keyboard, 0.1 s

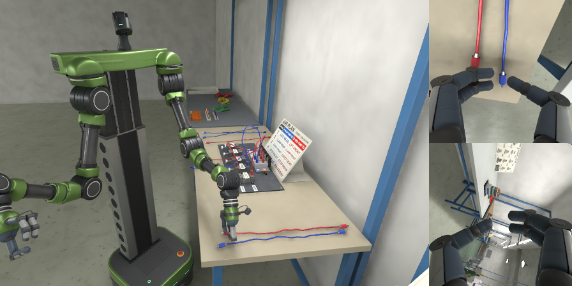R -505 523 497, 87 16 -46, 32 -91 28, 24, tips 0 -21 130, 12 20 130, -12 20 131. L 59 757 766, -5 100 2, 20 3 -98, 20, tips 0 19 129, 12 -18 130, -12 -18 130. Base. Camera 804, 0 40 91, 100 0 0

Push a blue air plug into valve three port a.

L> f11 s1 q1 x4 thumb 0 -1 -1 middle 0 2 -1
